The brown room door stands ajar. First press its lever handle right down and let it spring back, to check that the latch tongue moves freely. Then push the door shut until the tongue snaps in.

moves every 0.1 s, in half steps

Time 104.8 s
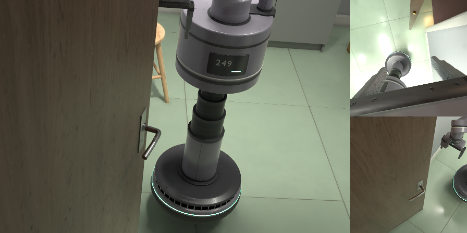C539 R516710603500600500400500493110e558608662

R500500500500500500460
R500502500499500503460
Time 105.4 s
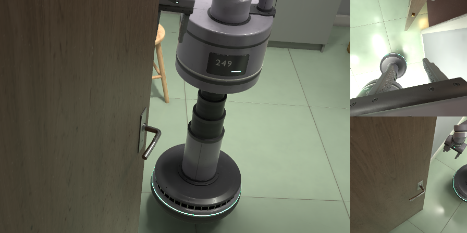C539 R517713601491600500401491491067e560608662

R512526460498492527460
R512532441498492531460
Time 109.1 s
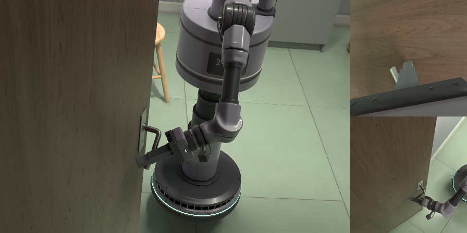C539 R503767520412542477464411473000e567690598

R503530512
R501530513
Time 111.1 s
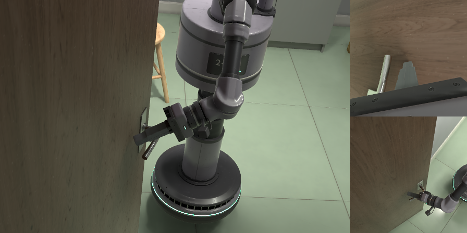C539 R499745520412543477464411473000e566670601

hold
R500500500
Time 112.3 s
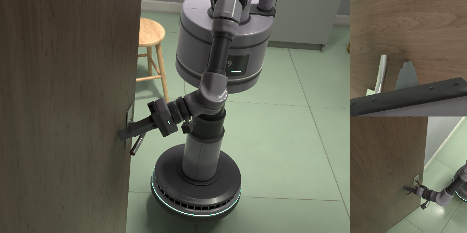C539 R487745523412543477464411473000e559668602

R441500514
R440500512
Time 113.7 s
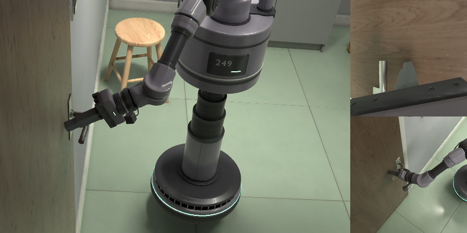C539 R451745528412543478463411473000e539677606

R480500500
R483500501500498500500
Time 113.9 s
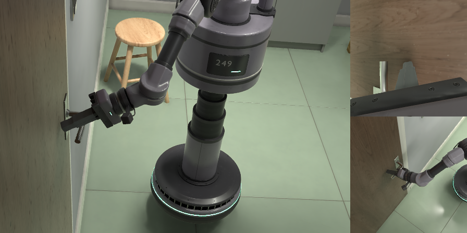C539 R448745528412542477464411472000e538678607

R485500500500496500500
R480500500
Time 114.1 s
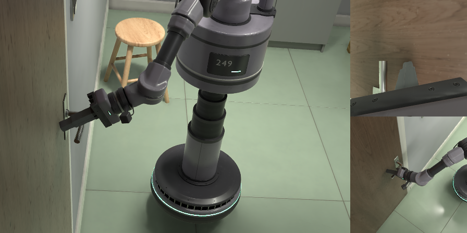C539 R448745528413542476464411472000e537678607

R473500498500498500500
R471500497498496501500
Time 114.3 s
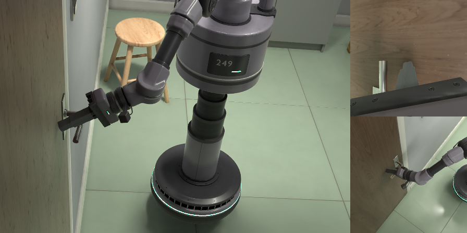C539 R447745528413543476464411472000e536678607

R473500498
R476500499500498500500
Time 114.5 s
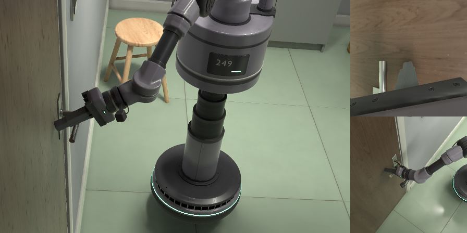C539 R444745528413542474465411472000e535678608

R480500498500498500500
R476500499
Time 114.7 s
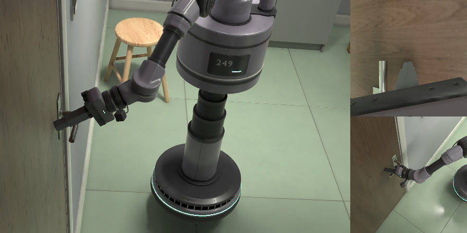C539 R444745528414543474465411471000e535678608

R475500497501498502500
hold
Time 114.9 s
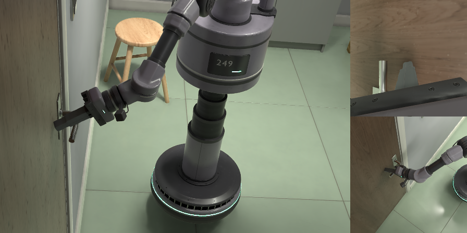C539 R444745528414543473465411471000e535678608

hold
R484498498
R496498500
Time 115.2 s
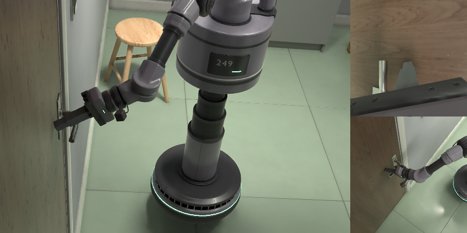C539 R444745528414543473465411471000e535678608

R520494500
R548488501
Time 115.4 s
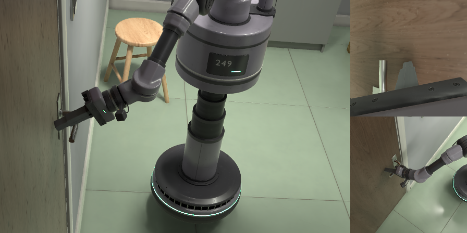C539 R446745528414542473465411471000e536676608

R577482503
R588478502500500500540
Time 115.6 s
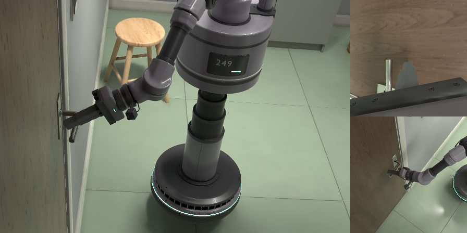C539 R454743528414542472466411471000e540670607

R588474504500500500540
R587470505500502500540
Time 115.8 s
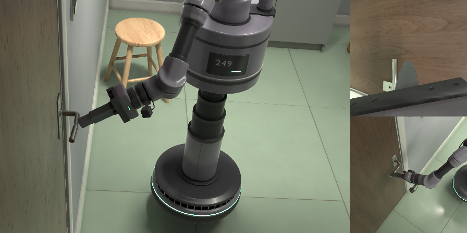C539 R463740529414542472466410471000e545664607

R578470504502502499540
R564476502502502499540
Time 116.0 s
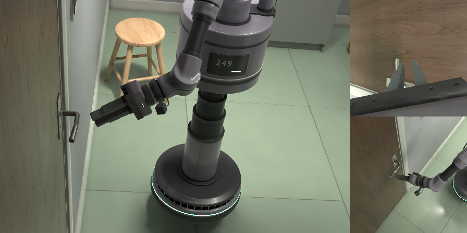C539 R472737529413542472466411471032e550659607

R542482502500500500540
R525488503499500498540
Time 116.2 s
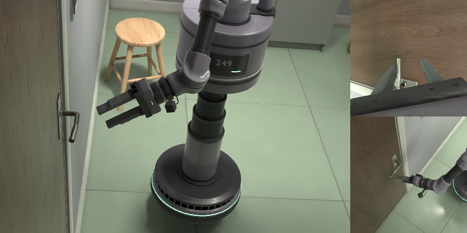C539 R477735529413542472466410471071e553656608

R512494502501502497539
R504500500502502499500
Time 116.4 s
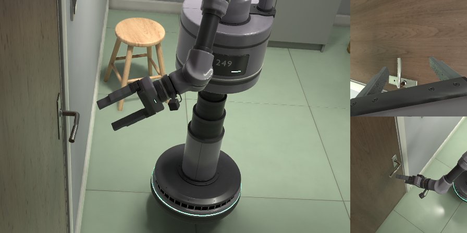C539 R479734529414543473465411471110e553655608

hold
hold
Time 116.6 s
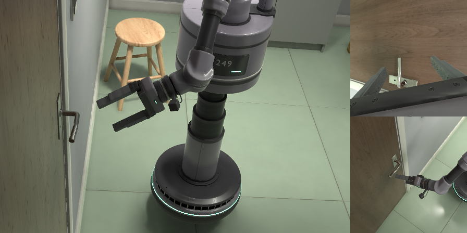C539 R479734529414542473465411471110e554655608

hold
hold
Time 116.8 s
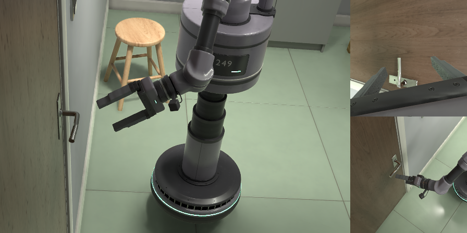C539 R479734529414542473465411471110e554655608

hold
hold
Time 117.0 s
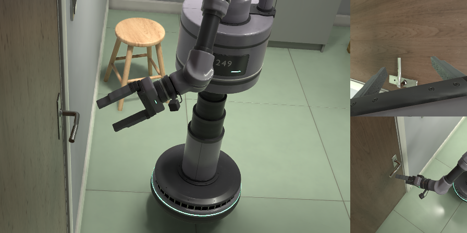C539 R479734529414543473465411471110e554655608

hold
hold
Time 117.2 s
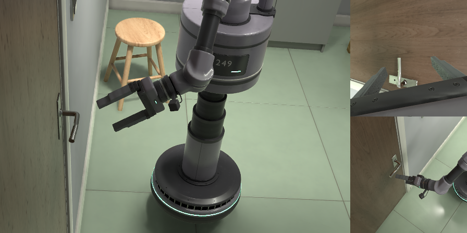C539 R479734529414542473465411471110e554655608

done
